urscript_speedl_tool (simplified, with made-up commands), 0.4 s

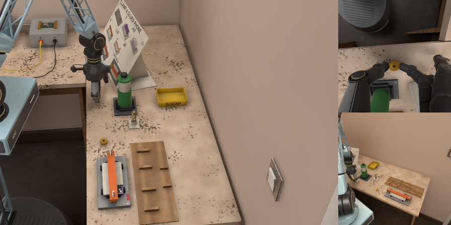R -274 1228 1597, 1 100 0, -2 0 100, 24, tips 0 -26 175, 30 106 171, 0 22 176, -30 106 171. Camera 2114, 2 64 77, 100 -4 0

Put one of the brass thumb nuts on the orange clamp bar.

speedl(in_tool([-0.035, -0.146, -0.113, -0.09, -0.18, -0.67]), a=5)
rq_move(239)
set_thumb([0.000, 0.004, -0.001])
set_index([0.000, -0.021, 0.010])
set_middle([0.000, -0.007, -0.002])
set_ring([0.000, -0.021, 0.010])
